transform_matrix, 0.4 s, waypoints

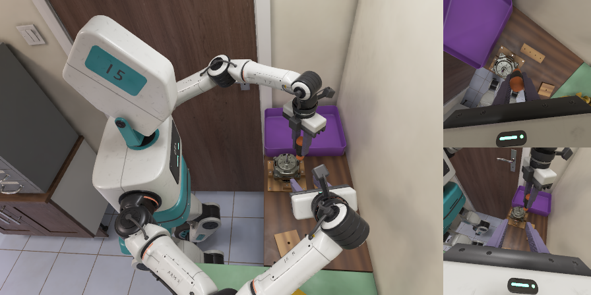R 505 -183 323, -1 77 -63, 100 0 0, 50. L 549 6 234, 0 0 -100, 51 -86 0, 29. Base. Camera 347 -581 970, -6 66 -75, 99 -8 -15
right matrix: -0.001 1.000 -0.006 0.505 0.635 0.005 0.773 -0.183 0.773 -0.003 -0.635 0.323; gripper: 0.050
left matrix: 0.861 0.509 0.002 0.549 0.509 -0.861 0.002 0.006 0.002 -0.001 -1.000 0.234; gripper: 0.029
base: 0.000 0.000 0.000

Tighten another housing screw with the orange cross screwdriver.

right matrix: 0.001 1.000 -0.007 0.504 0.635 0.005 0.773 -0.184 0.773 -0.005 -0.635 0.323
left matrix: 0.932 -0.362 -0.002 0.550 -0.362 -0.932 0.002 0.008 -0.003 -0.001 -1.000 0.230; gripper: 0.000
